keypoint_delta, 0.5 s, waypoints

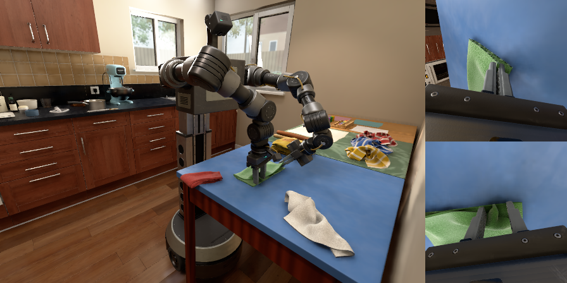R 198 403 715, 10 99 9, -71 13 -69, 38. L 339 398 854, -56 74 39, 51 67 -54, 3. Base. Camera 1266, 1 33 94, 100 -2 0

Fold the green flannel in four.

R506499510470506468523495520 L500500500498497503502503498 B500500500
